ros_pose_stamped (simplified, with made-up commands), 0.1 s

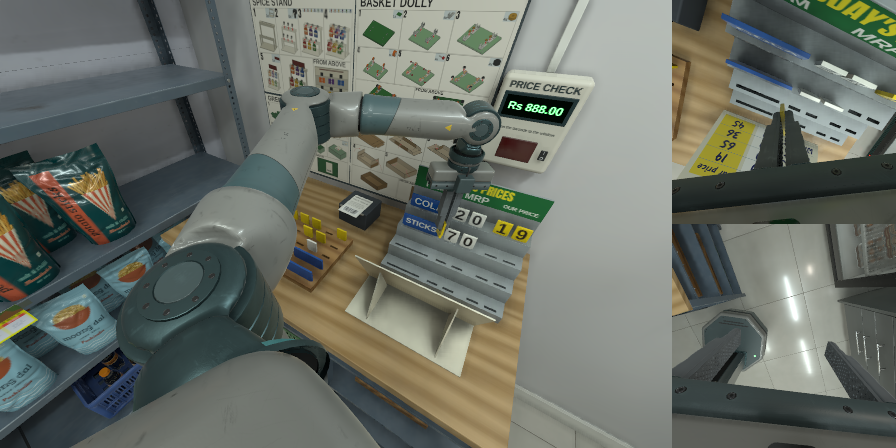R 457 -391 351, 0 0 -100, 0 -100 0, 128. L 614 359 195, 0 0 -100, 83 -56 0, 5. Base. Head 57 41. Camera 101 71 640, 41 64 -65, 84 -54 0
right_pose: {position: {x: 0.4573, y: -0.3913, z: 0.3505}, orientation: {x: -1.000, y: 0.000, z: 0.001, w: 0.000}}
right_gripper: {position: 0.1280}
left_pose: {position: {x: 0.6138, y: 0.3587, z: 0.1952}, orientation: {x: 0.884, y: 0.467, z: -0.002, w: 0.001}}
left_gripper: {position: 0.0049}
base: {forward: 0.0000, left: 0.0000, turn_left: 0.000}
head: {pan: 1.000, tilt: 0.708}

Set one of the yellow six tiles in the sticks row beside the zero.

right_pose: {position: {x: 0.4574, y: -0.3912, z: 0.3506}, orientation: {x: -1.000, y: 0.000, z: 0.001, w: 0.001}}
left_pose: {position: {x: 0.6337, y: 0.3360, z: 0.2022}, orientation: {x: 0.830, y: 0.557, z: -0.002, w: 0.001}}
left_gripper: {position: 0.0000}
base: {forward: 0.0000, left: -0.0001, turn_left: 0.000}
